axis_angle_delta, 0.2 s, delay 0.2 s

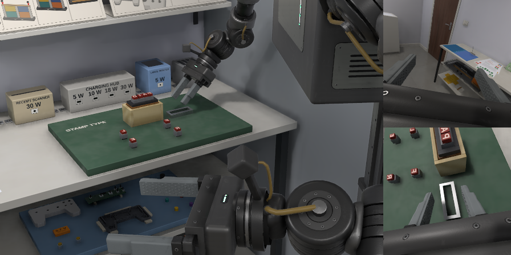R 318 -689 77, 62 33 -71, 47 -88 0, 51. L 390 409 365, 96 -25 -7, -25 -97 1, 110. Camera 344 970 727, -3 -91 -41, -100 4 -2

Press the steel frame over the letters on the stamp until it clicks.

right position: -0.8 -0.2 -0.7; rotation: -0.35 -0.85 -0.39 0.3
left position: 0.0 0.1 0.0; rotation: -0.81 -0.55 0.20 0.1
